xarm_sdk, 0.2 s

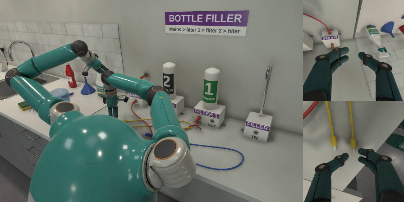R 340 264 59, -1 -1 -100, -82 -57 1, 22, tips 0 -20 145, 12 19 146, -12 19 146. L 434 415 270, 65 25 -72, -9 96 25, 23, tips 0 21 146, 12 -19 147, -12 -20 147. Base. Camera -294 -436 628, 72 52 -46, 56 -83 -6
right.set_servo_cartesian([340.3, 263.7, 59.0, 179.3, -0.4, -55.5])
right.set_gripper_position(150)
right.move_thumb(0.0, -20.3, 145.5)
right.move_index(11.5, 19.0, 146.3)
right.move_middle(-11.5, 19.0, 146.3)
left.set_servo_cartesian([433.8, 415.4, 269.8, 160.7, 40.3, 172.5])
left.set_gripper_position(157)
left.move_thumb(0.0, 20.8, 145.7)
left.move_index(11.5, -19.5, 146.8)
left.move_middle(-11.5, -19.7, 147.0)
base.move(0.0, 0.0, 0.0)

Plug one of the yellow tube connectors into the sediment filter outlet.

right.set_servo_cartesian([345.0, 257.4, 51.0, 179.4, -0.4, -55.6])
right.set_gripper_position(156)
right.move_thumb(0.0, -20.8, 144.9)
right.move_index(11.5, 18.9, 146.0)
right.move_middle(-11.5, 18.9, 146.0)
left.set_servo_cartesian([433.8, 415.6, 269.9, 160.7, 40.3, 172.5])
left.set_gripper_position(156)
left.move_thumb(0.0, 21.6, 145.7)
left.move_index(11.5, -19.5, 147.3)
left.move_middle(-11.5, -20.4, 146.2)
